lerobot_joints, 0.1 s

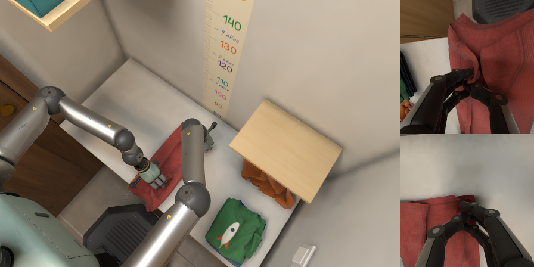R joints 88 4 -120 54 -58 6 -125, 685 -80 32, 18 -2 -98, 0 -100 3, 0, tips 0 -6 144, 23 -5 144, 0 11 148, -23 -5 144. L joints 74 27 -99 108 -54 -12 66, 422 -39 45, -1 -43 -90, 14 90 -42, 0, tips 0 3 141, 23 0 143, 0 -13 148, -23 0 143. Torso joints 742. Base. Camera 372 -292 1176, 28 21 -94, 62 -78 1
{"right_j1.pos": 88.1, "right_j2.pos": 4.2, "right_j3.pos": -120.2, "right_j4.pos": 54.1, "right_j5.pos": -58.4, "right_j6.pos": 6.0, "right_j7.pos": -125.1, "right_grip.pos": 0, "right_thumb_x.pos": 0.0, "right_thumb_y.pos": -5.9, "right_thumb_z.pos": 144.4, "right_index_x.pos": 23.0, "right_index_y.pos": -4.6, "right_index_z.pos": 144.1, "right_middle_x.pos": 0.0, "right_middle_y.pos": 10.7, "right_middle_z.pos": 148.2, "right_ring_x.pos": -23.0, "right_ring_y.pos": -5.4, "right_ring_z.pos": 143.5, "left_j1.pos": 74.3, "left_j2.pos": 27.0, "left_j3.pos": -98.9, "left_j4.pos": 108.4, "left_j5.pos": -53.7, "left_j6.pos": -12.1, "left_j7.pos": 65.9, "left_grip.pos": 0, "left_thumb_x.pos": 0.0, "left_thumb_y.pos": 3.1, "left_thumb_z.pos": 141.4, "left_index_x.pos": 23.0, "left_index_y.pos": 0.2, "left_index_z.pos": 143.2, "left_middle_x.pos": 0.0, "left_middle_y.pos": -12.7, "left_middle_z.pos": 148.0, "left_ring_x.pos": -23.0, "left_ring_y.pos": -0.1, "left_ring_z.pos": 143.4, "t1.pos": 742.3, "forward.pos": 0.0, "left.pos": 0.0, "turn_left.pos": 0.0}

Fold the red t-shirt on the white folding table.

{"right_j1.pos": 88.0, "right_j2.pos": 4.2, "right_j3.pos": -120.2, "right_j4.pos": 54.1, "right_j5.pos": -58.3, "right_j6.pos": 5.9, "right_j7.pos": -125.0, "right_grip.pos": 0, "right_thumb_x.pos": 0.0, "right_thumb_y.pos": 5.6, "right_thumb_z.pos": 138.7, "right_index_x.pos": 23.0, "right_index_y.pos": -5.3, "right_index_z.pos": 143.8, "right_middle_x.pos": 0.0, "right_middle_y.pos": -1.6, "right_middle_z.pos": 143.6, "right_ring_x.pos": -23.0, "right_ring_y.pos": -5.8, "right_ring_z.pos": 143.3, "left_j1.pos": 74.1, "left_j2.pos": 27.1, "left_j3.pos": -99.1, "left_j4.pos": 108.0, "left_j5.pos": -53.4, "left_j6.pos": -11.7, "left_j7.pos": 65.0, "left_grip.pos": 0, "left_thumb_x.pos": 0.0, "left_thumb_y.pos": -5.8, "left_thumb_z.pos": 136.6, "left_index_x.pos": 23.0, "left_index_y.pos": 0.3, "left_index_z.pos": 142.9, "left_middle_x.pos": 0.0, "left_middle_y.pos": 1.5, "left_middle_z.pos": 142.7, "left_ring_x.pos": -23.0, "left_ring_y.pos": 0.0, "left_ring_z.pos": 143.4, "t1.pos": 742.3, "forward.pos": 0.0, "left.pos": 0.0, "turn_left.pos": 0.0}
